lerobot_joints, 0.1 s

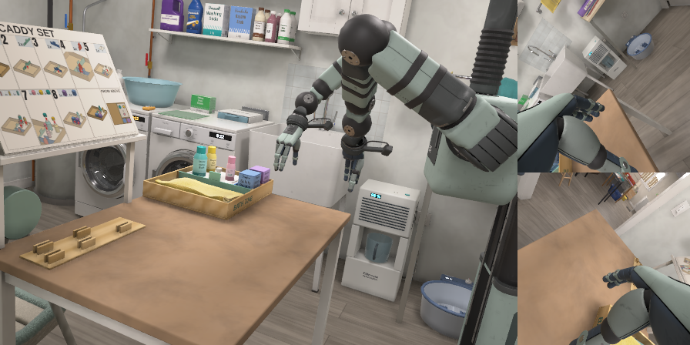R joints 136 5 -10 102 -43 -22 -62, 496 -148 179, 0 -1 -100, 30 95 -1, 81, tips 12 -11 103, 20 89 104, 6 90 105, -8 33 55. L joints 123 12 60 127 20 0 -68, 300 -76 175, 0 0 -100, 5 100 0, 81, tips 12 10 103, 18 -88 105, 3 -89 105, -11 -90 102. Torso joints 750. Base. Camera 296 1128 480, 21 -95 -25, -96 -25 12
{"right_j1.pos": 135.5, "right_j2.pos": 5.4, "right_j3.pos": -9.8, "right_j4.pos": 101.6, "right_j5.pos": -42.6, "right_j6.pos": -21.7, "right_j7.pos": -62.4, "right_grip.pos": 100, "right_thumb_x.pos": 12.3, "right_thumb_y.pos": -10.6, "right_thumb_z.pos": 103.0, "right_index_x.pos": 20.0, "right_index_y.pos": 89.4, "right_index_z.pos": 104.1, "right_middle_x.pos": 5.7, "right_middle_y.pos": 89.7, "right_middle_z.pos": 105.5, "right_ring_x.pos": -8.1, "right_ring_y.pos": 33.5, "right_ring_z.pos": 55.2, "left_j1.pos": 122.7, "left_j2.pos": 12.4, "left_j3.pos": 60.5, "left_j4.pos": 127.2, "left_j5.pos": 19.6, "left_j6.pos": 0.0, "left_j7.pos": -67.9, "left_grip.pos": 100, "left_thumb_x.pos": 12.1, "left_thumb_y.pos": 10.5, "left_thumb_z.pos": 103.2, "left_index_x.pos": 17.9, "left_index_y.pos": -87.6, "left_index_z.pos": 104.8, "left_middle_x.pos": 3.4, "left_middle_y.pos": -89.2, "left_middle_z.pos": 105.5, "left_ring_x.pos": -10.8, "left_ring_y.pos": -90.4, "left_ring_z.pos": 102.0, "t1.pos": 750.5, "forward.pos": 0.0, "left.pos": 0.0, "turn_left.pos": 0.0}

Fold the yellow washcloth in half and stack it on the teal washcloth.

{"right_j1.pos": 135.4, "right_j2.pos": 5.4, "right_j3.pos": -9.7, "right_j4.pos": 101.4, "right_j5.pos": -42.6, "right_j6.pos": -21.8, "right_j7.pos": -62.4, "right_grip.pos": 100, "right_thumb_x.pos": 12.3, "right_thumb_y.pos": -10.7, "right_thumb_z.pos": 103.0, "right_index_x.pos": 20.1, "right_index_y.pos": 88.7, "right_index_z.pos": 103.8, "right_middle_x.pos": 5.6, "right_middle_y.pos": 89.7, "right_middle_z.pos": 105.0, "right_ring_x.pos": -8.2, "right_ring_y.pos": 34.0, "right_ring_z.pos": 55.0, "left_j1.pos": 122.7, "left_j2.pos": 12.4, "left_j3.pos": 60.4, "left_j4.pos": 127.1, "left_j5.pos": 19.5, "left_j6.pos": -0.1, "left_j7.pos": -68.0, "left_grip.pos": 100, "left_thumb_x.pos": 12.3, "left_thumb_y.pos": 10.5, "left_thumb_z.pos": 103.2, "left_index_x.pos": 17.9, "left_index_y.pos": -89.6, "left_index_z.pos": 104.7, "left_middle_x.pos": 3.5, "left_middle_y.pos": -89.3, "left_middle_z.pos": 105.4, "left_ring_x.pos": -10.8, "left_ring_y.pos": -90.5, "left_ring_z.pos": 102.0, "t1.pos": 750.5, "forward.pos": 0.0, "left.pos": 0.0, "turn_left.pos": 0.0}
